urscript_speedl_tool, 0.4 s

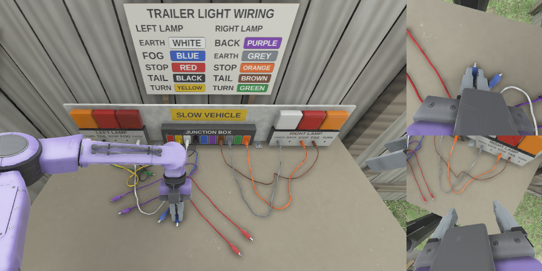R 408 320 243, -21 93 32, 84 0 54, 80. L -85 603 214, 1 87 -49, -100 0 -2, 11. Base. Head 0 46. Camera 622, 0 72 69, 100 0 0

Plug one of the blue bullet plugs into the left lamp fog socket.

speedl(in_tool([0.000, 0.000, 0.000, 0.00, 0.00, 0.00]), a=5) # right
rq_move(38) # right
speedl(in_tool([0.081, -0.005, -0.171, 0.21, 0.13, -0.32]), a=5) # left
rq_move(254) # left
set_base([0.000, 0.000, 0.000])
set_head([0.00, 0.00])
